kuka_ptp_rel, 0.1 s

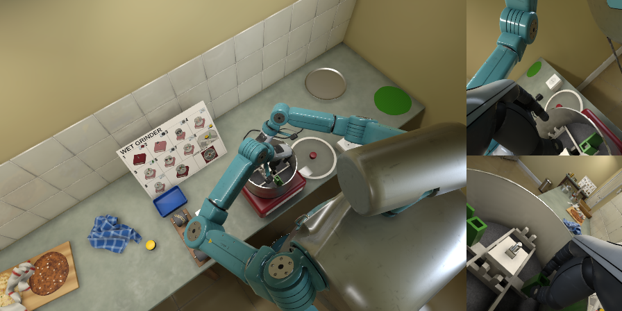R joints 46 13 -53 68 71 -67 -57, 462 -21 189, 1 0 -100, 0 100 0, 3, tips 15 36 124, 16 62 125, 7 45 63. L joints 52 23 -63 111 70 -74 -18, 341 -18 321, 0 -1 -100, 3 100 -1, 21, tips 15 -22 125, 15 -72 126, 7 -44 74. Torso joints 506. Base. Camera 41 322 1289, 40 -21 -89, -58 -82 -7

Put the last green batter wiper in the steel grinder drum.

R: PTP_REL {A1 -0.04, A2 -0.02, A3 0.00, A4 -0.10, A5 0.00, A6 0.06, A7 -0.10}
R: GRIP(0.0)
R: SET_thumb({thumb_x -1.0, thumb_y -8.0, thumb_z 2.0})
R: SET_index({index_x -2.0, index_y 8.0, index_z 2.0})
